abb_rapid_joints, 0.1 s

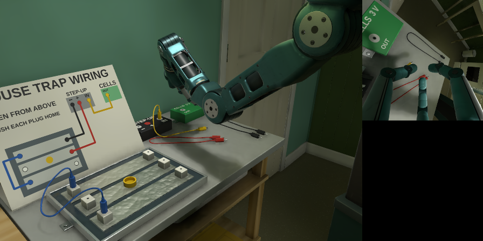R joints -9 43 83 -25 -96 149, 600 -54 132, -13 -63 -77, -92 -21 32, 29, tips 0 -23 152, 20 12 152, -20 12 152. Torso joints 661. Camera -305 535 510, 80 -46 -40, -50 -87 0
MoveAbsJ [-8.9,42.7,83.0,-25.0,-96.2,148.8], vmax, fine, tool0;
g_MoveTo 29.4;
Set_thumb [0.0,-22.6,152.3];
Set_index [20.0,11.5,152.3];
Set_middle [-20.2,11.6,152.4];
Set_torso [660.5];

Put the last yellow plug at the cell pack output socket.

MoveAbsJ [-8.9,42.5,83.0,-25.0,-96.1,148.8], vmax, fine, tool0;
g_MoveTo 29.9;
Set_thumb [0.0,-22.0,151.7];
Set_index [20.5,12.2,152.4];
Set_middle [-20.3,11.6,152.3];
Set_torso [634.8];
